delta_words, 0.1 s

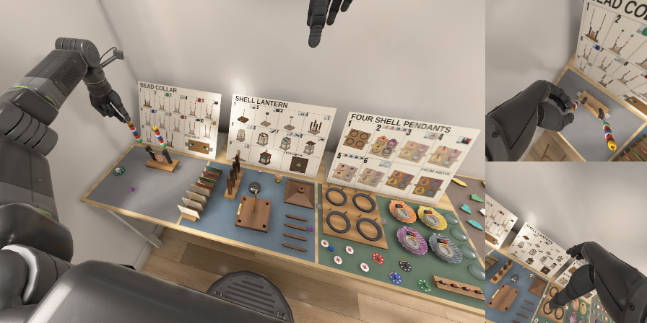R 116 77 348, 0 100 0, 25 0 97, 96, tips 15 -12 123, 21 106 124, 4 106 125, -13 107 122, -28 104 102. L -435 400 552, 42 86 -28, 72 -51 -48, 8, tips 15 -35 124, 24 -58 124, 6 -58 125, -10 -40 59, -21 -40 54. Base. Head 15 49. Camera 655, 0 76 65, 100 0 0

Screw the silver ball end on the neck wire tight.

R right 0t500500500 L right 1 away 1 cw 30 close 8t501488496i499503499m500504498r500499498l500499499 B500500500 E500500
